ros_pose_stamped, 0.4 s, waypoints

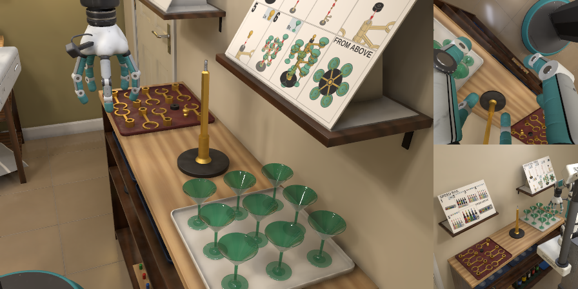R 428 -233 1224, 0 0 -100, 0 100 0, 120, tips 0 -82 147, 52 -17 153, 36 49 152, -36 49 152, -52 -17 153. Base. Camera 450 -1142 1587, 22 85 -49, 97 -23 4
pose: {position: {x: 0.4281, y: -0.2329, z: 1.2243}, orientation: {x: 0.000, y: -1.000, z: 0.000, w: 0.001}}
gripper: {position: 0.1196}
thumb: {thumb_x: 0.0000, thumb_y: -0.0824, thumb_z: 0.1469}
index: {index_x: 0.0516, index_y: -0.0169, index_z: 0.1526}
middle: {middle_x: 0.0358, middle_y: 0.0488, middle_z: 0.1520}
ring: {ring_x: -0.0358, ring_y: 0.0488, ring_z: 0.1520}
little: {little_x: -0.0516, little_y: -0.0169, little_z: 0.1526}
base: {forward: 0.0000, left: 0.0000, turn_left: 0.000}

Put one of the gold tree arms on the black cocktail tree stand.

pose: {position: {x: 0.4282, y: -0.2329, z: 1.2243}, orientation: {x: 0.000, y: -1.000, z: 0.000, w: 0.000}}
gripper: {position: 0.1015}
thumb: {thumb_x: 0.0000, thumb_y: -0.0732, thumb_z: 0.1470}
index: {index_x: 0.0366, index_y: -0.0120, index_z: 0.1486}
middle: {middle_x: 0.0305, middle_y: 0.0422, middle_z: 0.1501}
ring: {ring_x: -0.0305, ring_y: 0.0422, ring_z: 0.1501}
little: {little_x: -0.0366, little_y: -0.0120, little_z: 0.1486}
